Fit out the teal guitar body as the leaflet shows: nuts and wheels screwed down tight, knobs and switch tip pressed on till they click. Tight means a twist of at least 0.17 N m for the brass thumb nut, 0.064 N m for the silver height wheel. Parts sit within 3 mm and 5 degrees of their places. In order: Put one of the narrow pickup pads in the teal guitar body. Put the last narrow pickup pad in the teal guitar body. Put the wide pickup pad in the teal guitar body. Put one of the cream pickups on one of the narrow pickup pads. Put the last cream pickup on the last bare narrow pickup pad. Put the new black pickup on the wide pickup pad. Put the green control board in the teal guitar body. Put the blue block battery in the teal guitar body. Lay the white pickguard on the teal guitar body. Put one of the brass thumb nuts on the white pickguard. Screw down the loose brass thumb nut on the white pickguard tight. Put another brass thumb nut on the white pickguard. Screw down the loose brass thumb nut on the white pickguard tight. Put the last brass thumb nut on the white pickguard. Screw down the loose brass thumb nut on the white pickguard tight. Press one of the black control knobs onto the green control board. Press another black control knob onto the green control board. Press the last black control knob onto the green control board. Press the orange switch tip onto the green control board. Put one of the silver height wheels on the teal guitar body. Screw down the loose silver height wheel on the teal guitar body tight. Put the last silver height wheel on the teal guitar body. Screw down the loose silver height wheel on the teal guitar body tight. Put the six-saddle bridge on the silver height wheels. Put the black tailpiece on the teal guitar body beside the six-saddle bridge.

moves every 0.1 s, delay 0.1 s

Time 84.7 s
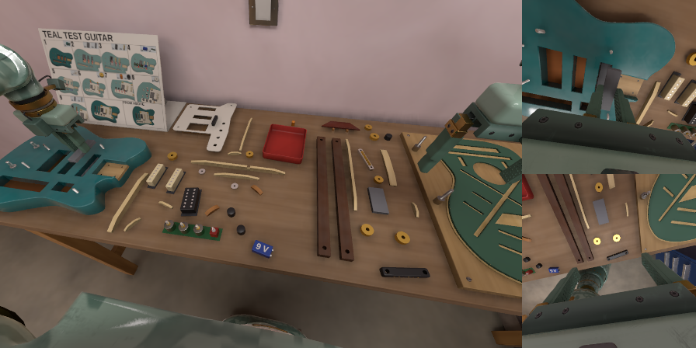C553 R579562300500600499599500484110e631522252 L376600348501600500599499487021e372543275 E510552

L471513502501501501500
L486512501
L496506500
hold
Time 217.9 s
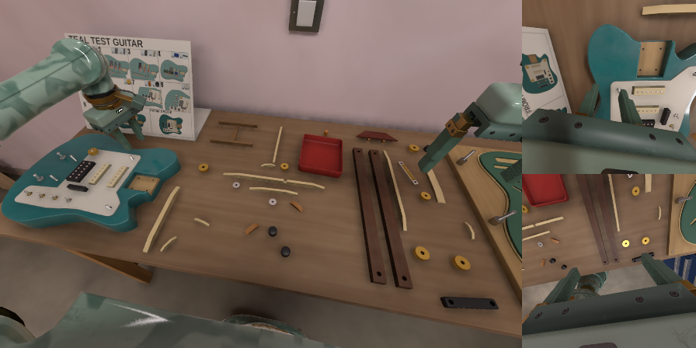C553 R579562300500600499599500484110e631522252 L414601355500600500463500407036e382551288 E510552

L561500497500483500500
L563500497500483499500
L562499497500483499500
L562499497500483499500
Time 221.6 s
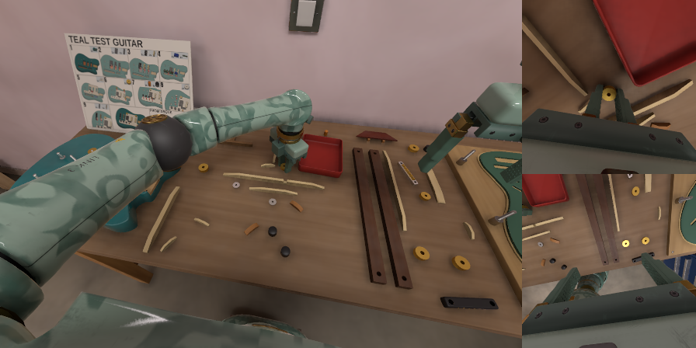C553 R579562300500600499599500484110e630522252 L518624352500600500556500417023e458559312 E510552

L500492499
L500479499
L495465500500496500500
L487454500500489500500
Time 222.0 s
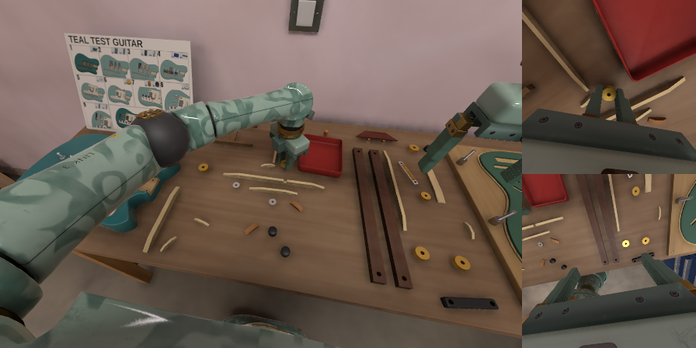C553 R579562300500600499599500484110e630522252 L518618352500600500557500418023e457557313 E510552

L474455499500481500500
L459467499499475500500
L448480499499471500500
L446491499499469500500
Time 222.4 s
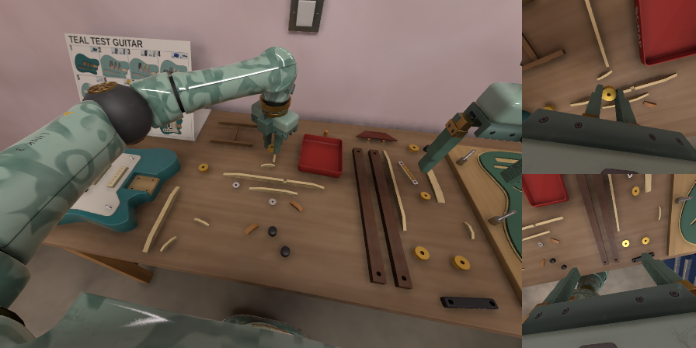C553 R579562300500600499599500484110e630522252 L505602352500600501578500438023e443548317 E510552

L446497499499468500500
L447499499499468500500
L449500499499469500500
L450500499499468500500
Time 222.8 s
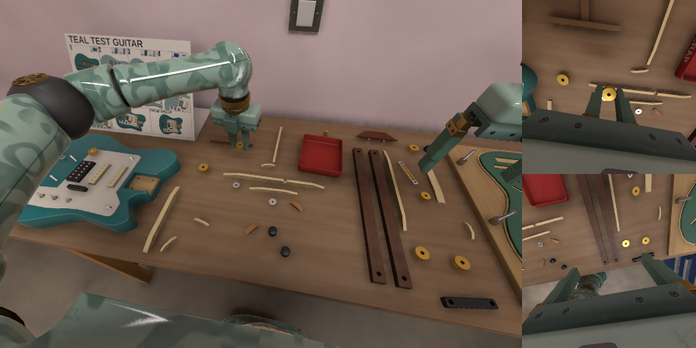C553 R579562300500600499599500484110e630522252 L483600352501600501598500479023e422544315 E510552

L451500499499468500500
L452499500499469500500
L452500500500469501500
L452500499500469501500
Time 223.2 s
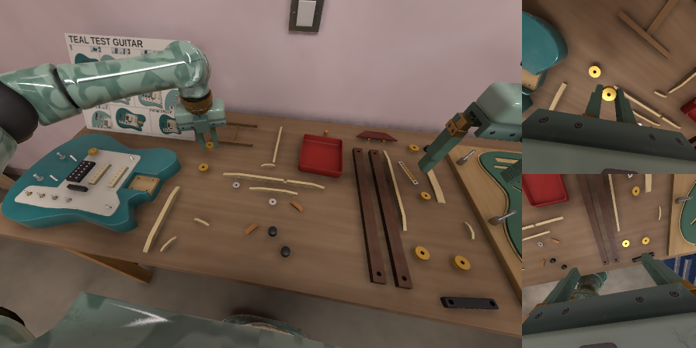C553 R579562300500600499599500484110e630522252 L462600352501600500597499526023e405542309 E510552

L452499499500469500500
L453499500500470500500
L451499500500470500500
L450500499500470500500
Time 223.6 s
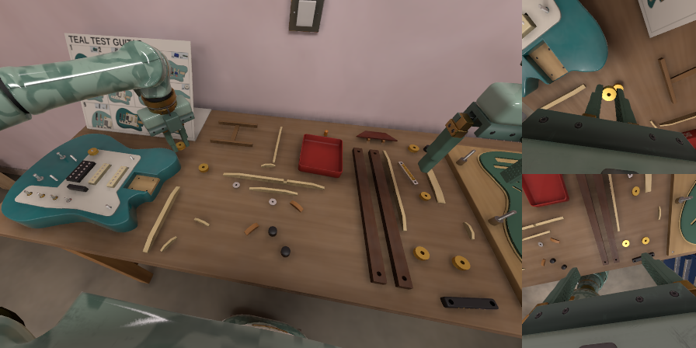C553 R579562300500600499599500484110e631522252 L441601352500600500575500566023e392539301 E510552

L449500499500469500500
L447499500500469500500
L445500500500470500500
L444502499500471500500
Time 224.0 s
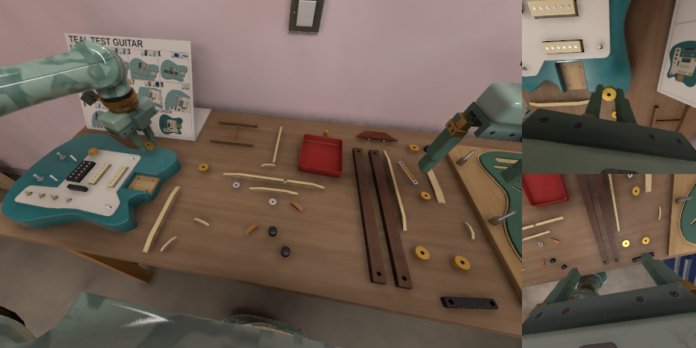C553 R579562300500600499599500484110e631522252 L419600351501600500537499593023e381538291 E510552

L453506499500476500500
L469510499500484501500
L484510500500492501500
L495505500
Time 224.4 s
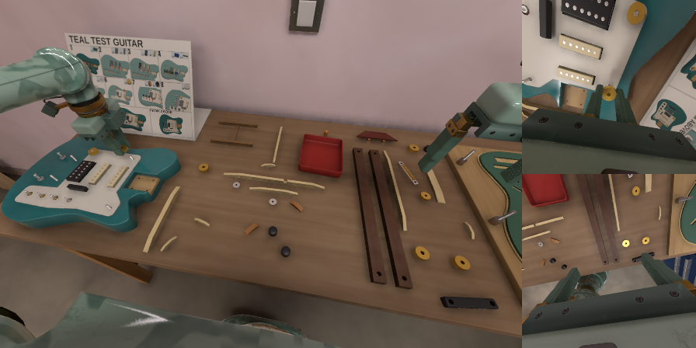C553 R579562300500600499599500484110e631522252 L401604351500600500507500600023e376539283 E510552

hold
L500499499500500500500
hold
L502500500
L504500500
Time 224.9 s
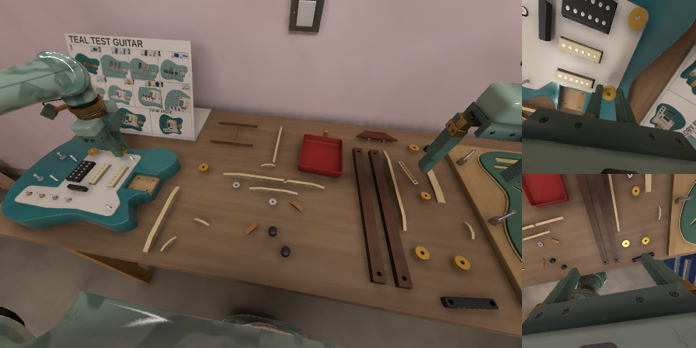C553 R579562300500600499599500484110e631522252 L401605351500600500506500600023e376539283 E510552

L505500499
L505500499
L505500499
L505500499
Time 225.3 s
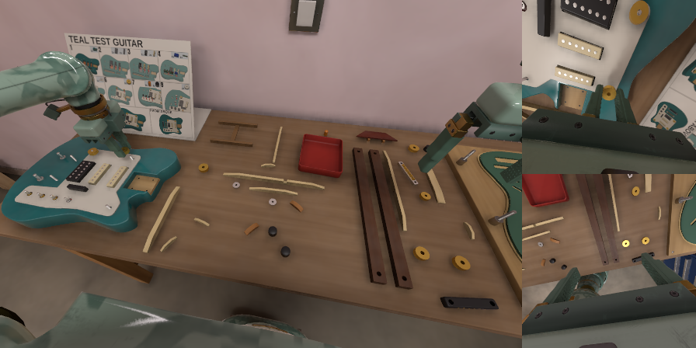C553 R579562300500600499599500484110e630522252 L403605351500600500506500600023e376539284 E510552

L504501499
L502503499
L500505499
L499505500
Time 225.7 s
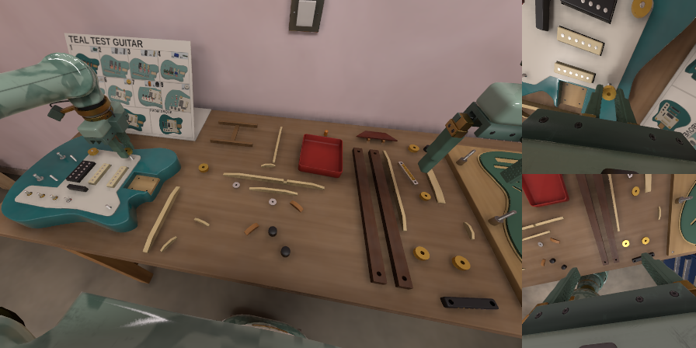C553 R579562300500600499599500484110e630522252 L404606351500600500506500600023e377540284 E510552

L500505500
L500504500
L500504499
L500505499
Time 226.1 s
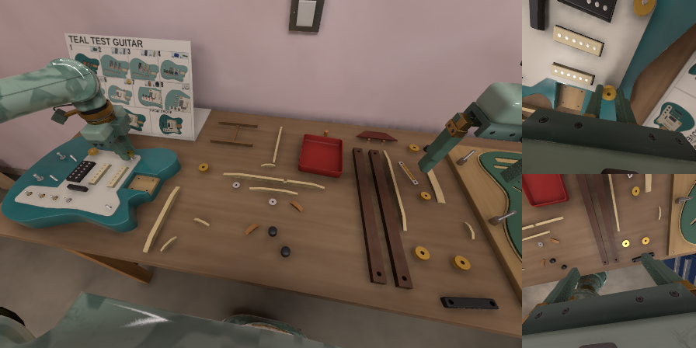C553 R579562300500600499599500484110e630522252 L404608351500600500506500600023e377540284 E510552

L500505500
L500505500
L500503499
L500501499
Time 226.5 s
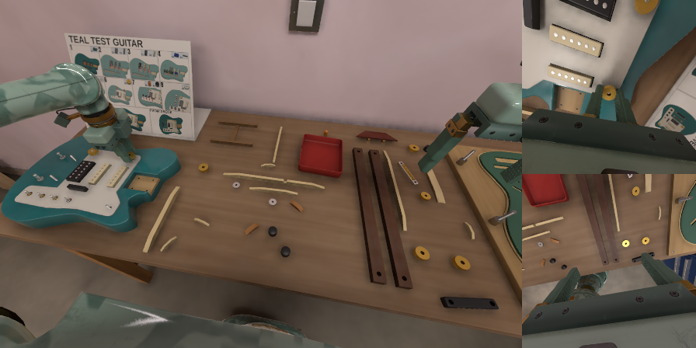C553 R579562300500600499599500484110e631522252 L404610351500600500506500600023e377541285 E510552

hold
hold
L501500499500523500500
L501500499500546500500
L500500499500556500500
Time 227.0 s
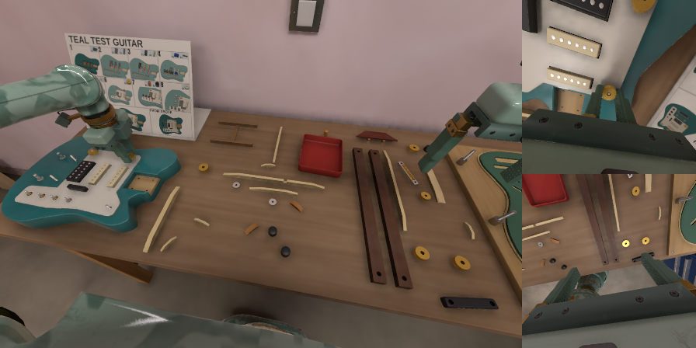C553 R579562300500600499599500484110e631522252 L404611351500600500519500598023e377542284 E510552

L500500499500556500500
L500500499500556500500e500500500
L500500499500556500500
L500500499500556500500
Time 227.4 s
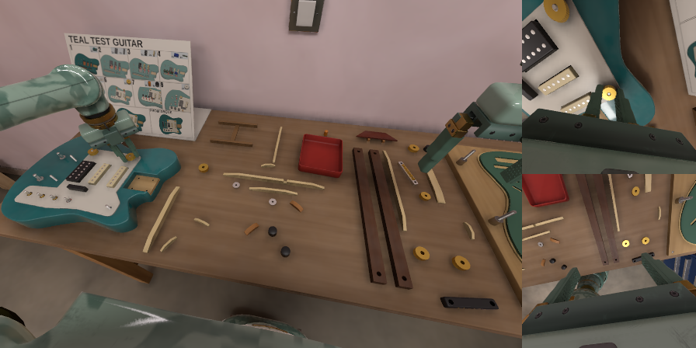C553 R579562300500600499599500484110e630522252 L404611351500600500579500562023e377543284 E510552

L500500499500556500500
L500500499500556500500
L500500499500556500500
L500500499500556500500
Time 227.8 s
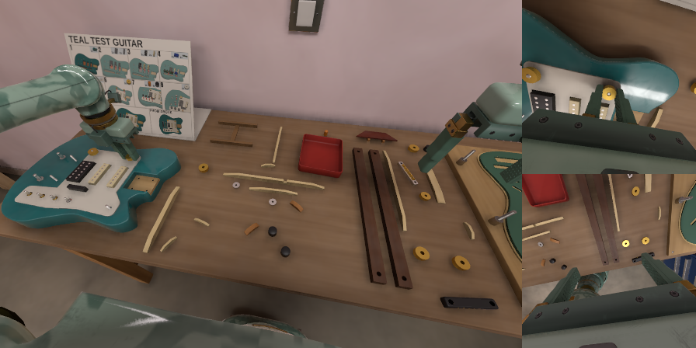C553 R579562300500600499599500484110e630522252 L404611351500600500596500473023e377544284 E510552

L500500499500556500500
L500500499500555500500
L500500499500555500500e500500500
L500500499500556500500
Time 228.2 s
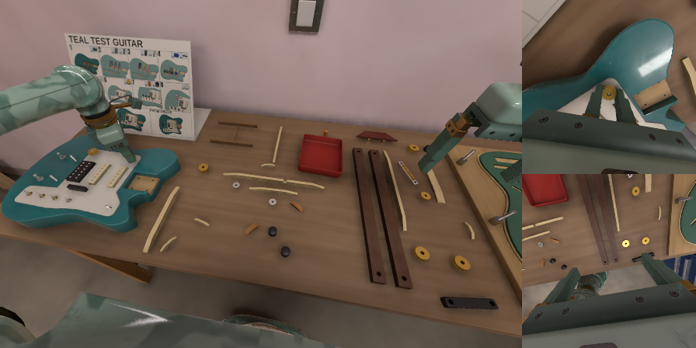C553 R579562300500600499599500484110e630522252 L404611351500600500554500416023e377546284 E510552

L500500500500556500500
L500500500500555500500
L500500500500555500500
L500500500500556500500
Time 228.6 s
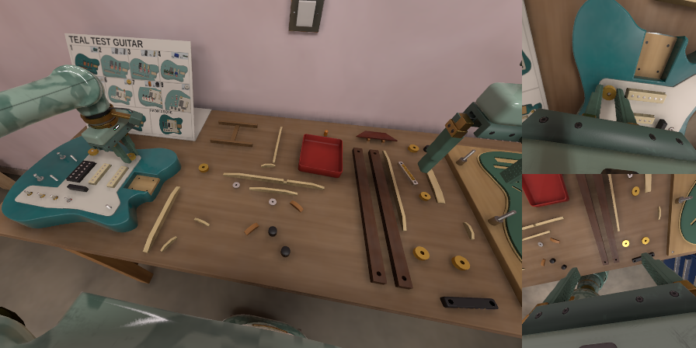C553 R579562300500600499599500484110e630522252 L404611351500600500474500403023e377547284 E510552

L500500500500556500500
L500500500500556500500
L500500500500555500500
L500500500500555500500e500500500
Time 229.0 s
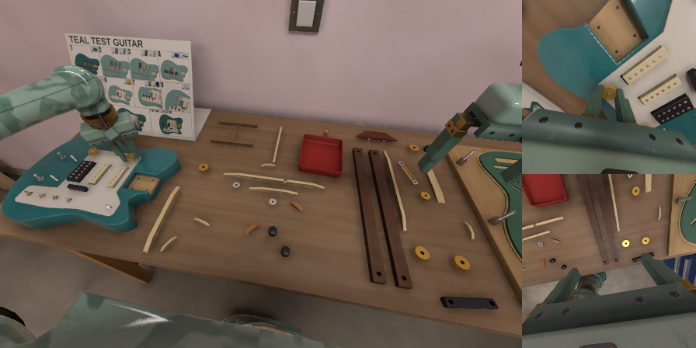C553 R579562300500600499599500484110e631522252 L404611351500600500411500454023e377548284 E510552

L500500500500556500500
L500500500500556500500
L500500500500552500500
L500500500500533500500
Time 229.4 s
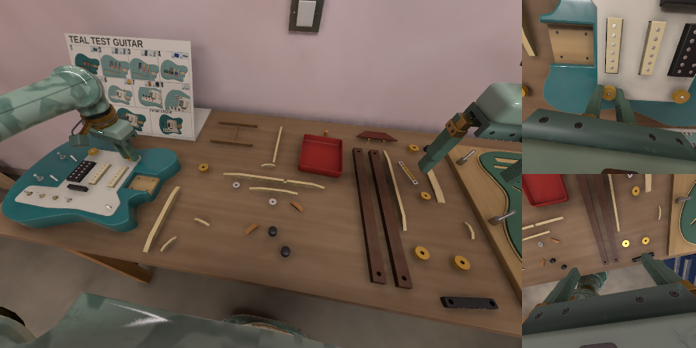C553 R579562300500600499599500484110e631522252 L404611351500600500410500543023e377549283 E510552

L500500500500512500500
hold
hold
L500500500500500500515
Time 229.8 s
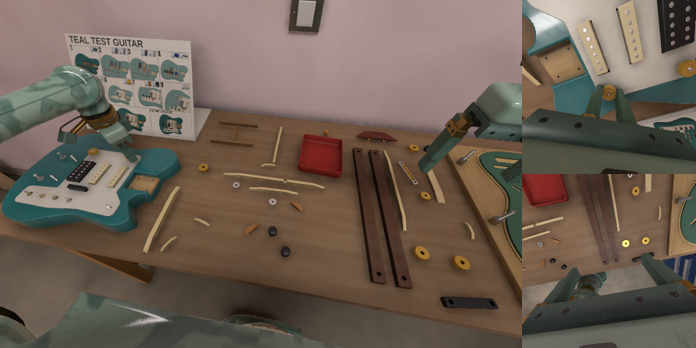C553 R579562300500600499599500484110e631522252 L404611351500600500426500568023e377550283 E510552

L500500500500500500510
L500500500500496500500
L500500499500476500500
L500500499500455500500
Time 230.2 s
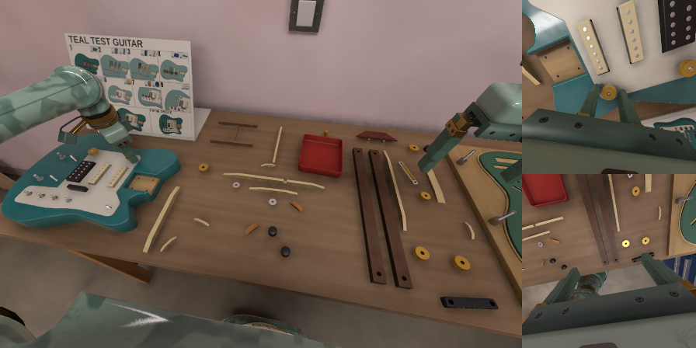C553 R579562300500600499599500484110e630522252 L404611351500600500425500566033e377550283 E510552

L500500500500445500500
L500500500500443500500
L500499499500443500500
L500499499500444500500e499493500
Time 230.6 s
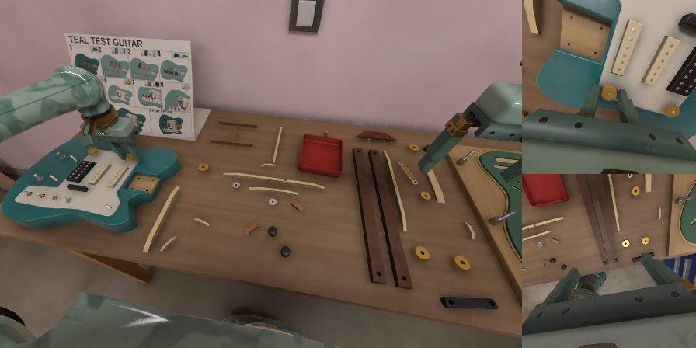C553 R579562300500600499599500484110e631522252 L404612351500600500400500497033e377549284 E510552

L500500500500443500500
L500500500500444500500
L500500499500443500500
L500499499500443500500
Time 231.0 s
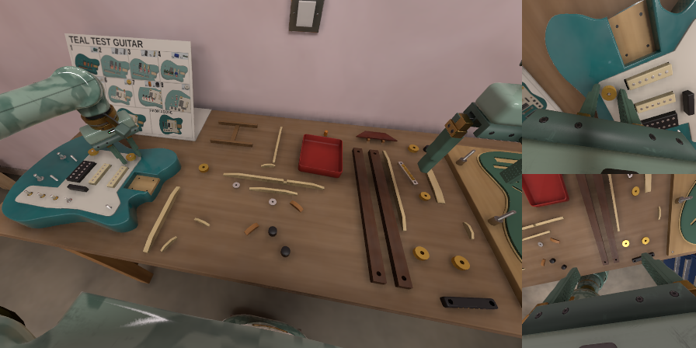C553 R579562300500600499599500484110e631522252 L404612351501600500435500424033e377547284 E510552

L500499500500443500500
L500499500500443500500
L500500500500443500500
L500500499500444500500
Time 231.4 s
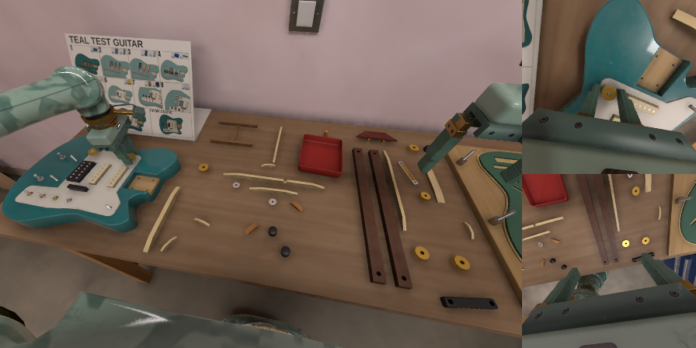C553 R579562300500600499599500484110e631522252 L404612351500600500514500401033e377546284 E510552

L500499499500443500500e500494502
L500499499500443500500
L500499500500443500500
L500500500500443499500
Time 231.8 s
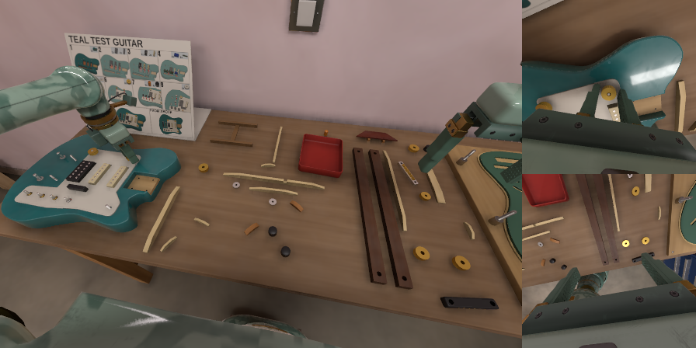C553 R579562300500600499599500484110e630522252 L404611351500600500583500445033e377544284 E510552

L500500500500444499500
L500499499500443500500
L500499499500443500500
L500500499500443500500
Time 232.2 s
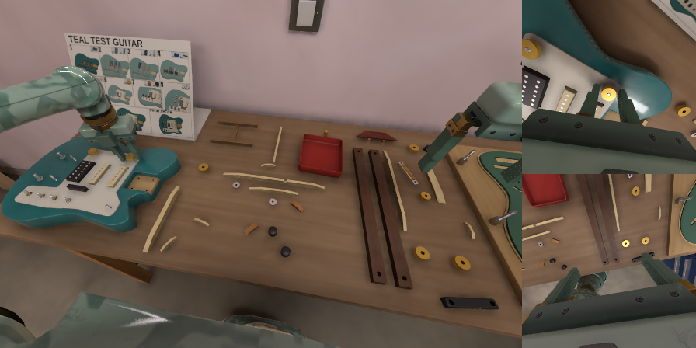C553 R579562300500600499599500484110e631522252 L404611351500600500597500526033e377543284 E510552

L500500500500443500500
L500499500500443499500e501494503
L500499500500444499500
L500499500500447500500
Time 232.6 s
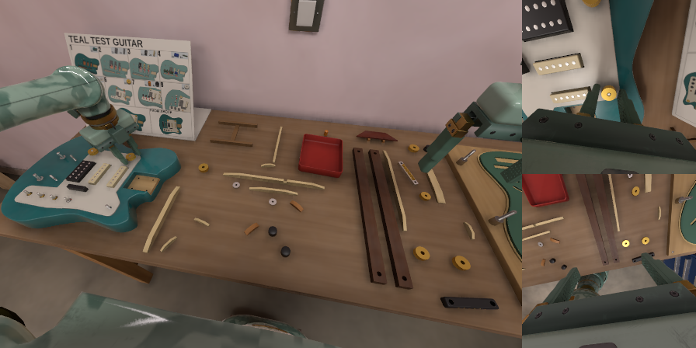C553 R579562300500600499599500484110e631522252 L404611351500600500544500590033e377542285 E510552

L500500499500466500500
hold
hold
hold
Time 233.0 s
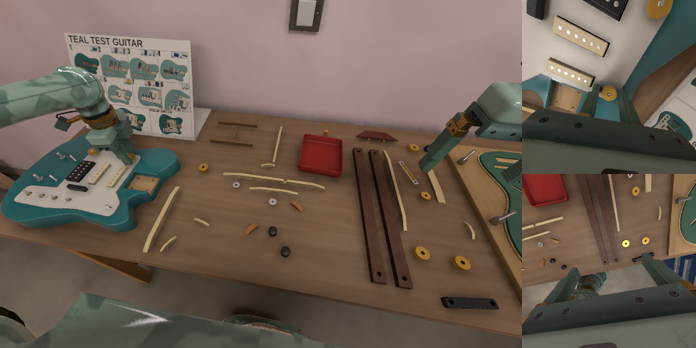C553 R579562300500600499599500484110e630522252 L404611351500600500495500600033e377541285 E510552

L500499500500500500468
hold
hold
hold
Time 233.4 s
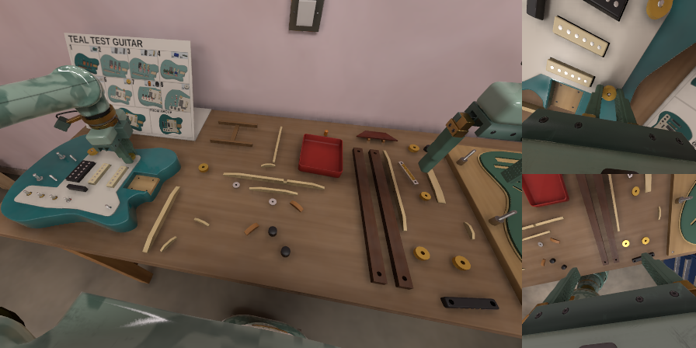C553 R579562300500600499599500484110e630522252 L404611351500600500495500600023e377541285 E510552

L500500499500513500500
L500500499500535500500
L500500499500551500500
L500500500500556500500
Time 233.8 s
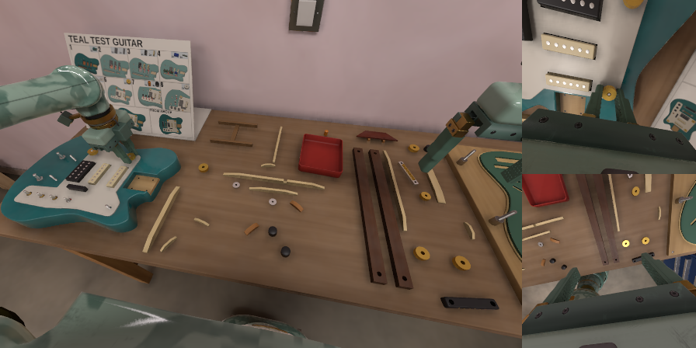C553 R579562300500600499599500484110e631522252 L404611351500600500528500596023e377541284 E510552

L500500500500557500500
L500500500500557500500
L500500500500557500500
L500499500500556500500e500501499
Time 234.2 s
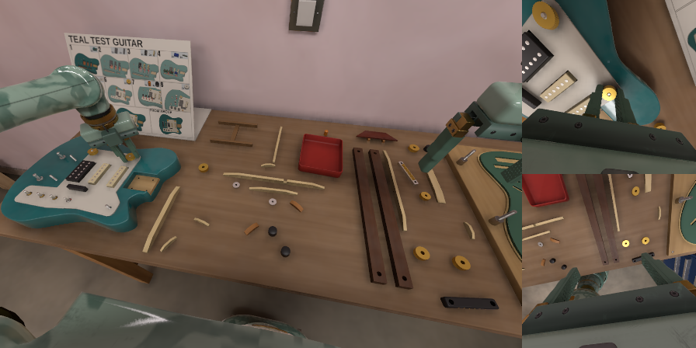C553 R579562300500600499599500484110e630522252 L404611351500600500591500542023e377543284 E510552

L500499500500556500500
L500499500500556500500
L500499500500557500500
L500499500500557500500
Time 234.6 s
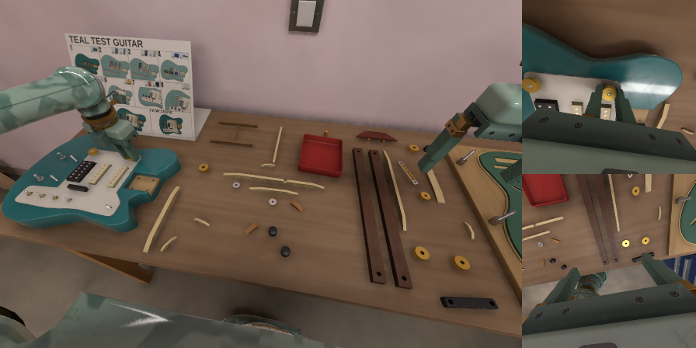C553 R579562300500600499599500484110e631522252 L404612351500600500592500461023e377545284 E510552

L500499500500557500500e500500500
L500499500500557500500
L500499500500557500500
L500499500500557500500
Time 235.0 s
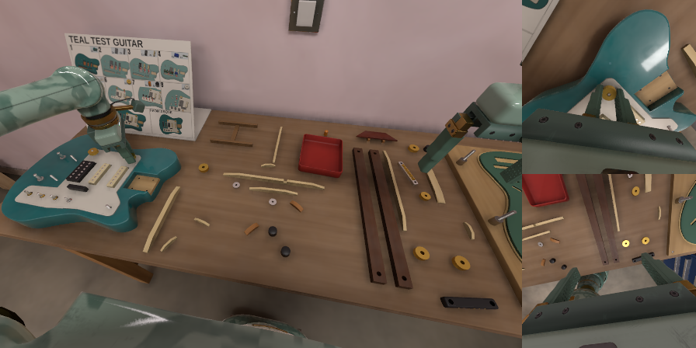C553 R579562300500600499599500484110e631522252 L404612351500600500531500405023e377545284 E510552

L500499500500557500500
L500499500500556500500
L500499500500557500500
L500499500500557500500
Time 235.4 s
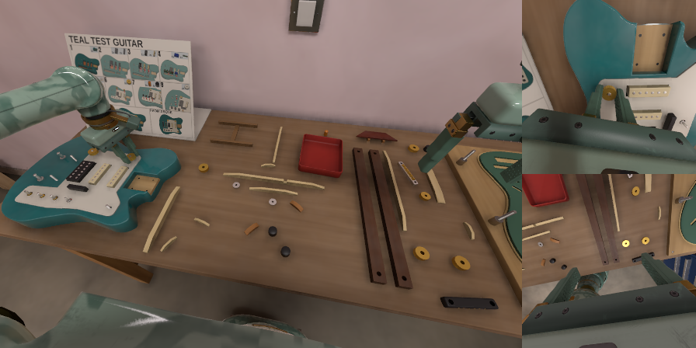C553 R579562300500600499599500484110e631522252 L404612351500600500459500409023e377547284 E510552

L500499500500556500500e500500500
L500499500500556500500
L500499500500557500500
L500499500500557500500
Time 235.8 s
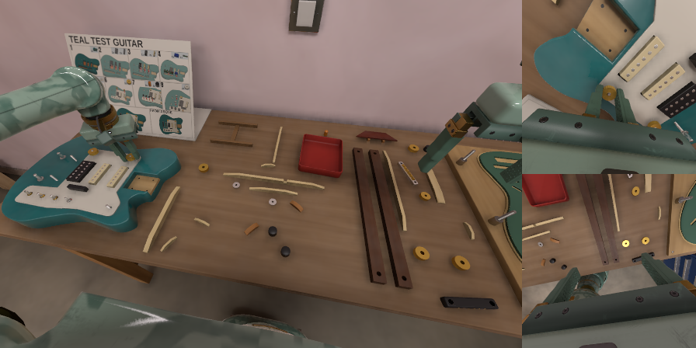C553 R579562300500600499599500484110e631522252 L404612351500600500402500480023e377548284 E510552

L500499500500558500500
L500499500500557500500
L500499500500544500500
L500499500500522500500
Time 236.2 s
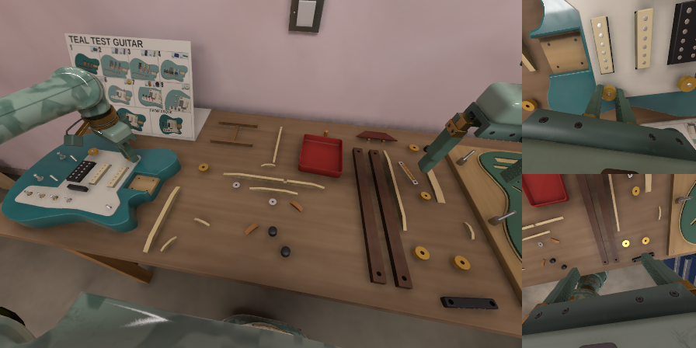C553 R579562300500600499599500484110e631522252 L404612351500600500419500559023e377550283 E510552

hold
hold
L500499500500500500514
L500499500500500500510
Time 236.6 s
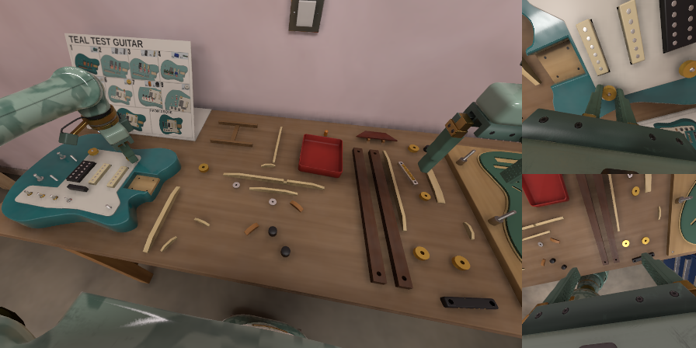C553 R579562300500600499599500484110e631522252 L404612351500600500426500567023e377550283 E510552

hold
L500500499
L500500499500496500500
L500500499500476500500
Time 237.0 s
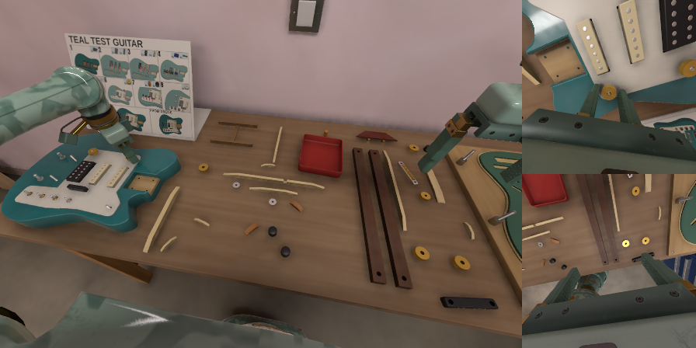C553 R579562300500600499599500484110e631522252 L404612351500600500425500567033e377550283 E510552

L500499499500455500500
L500499499500445500500e499494501
L500499500500443500500
L500499500500443500500
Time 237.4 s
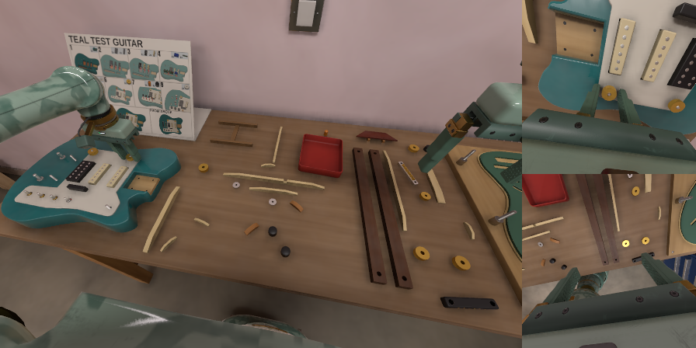C553 R579562300500600499599500484110e631522252 L404611351500600500400500508033e377549283 E510552

L500500499500443500500
L500500499500444500500
L500499500500444500500
L500500500500444500500
